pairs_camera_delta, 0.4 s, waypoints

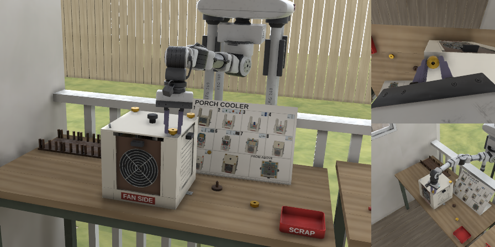R -40 19 1306, -6 98 21, -100 -6 -1, 29. Base. Camera 658, 3 -96 -29

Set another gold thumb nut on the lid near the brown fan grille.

position x=+0 y=+1 z=+0 rotation rx=-2.3 ry=+44.4 rz=+9.7 grip=-5 | base forward=+0 left=+0 turn_left=+0.0
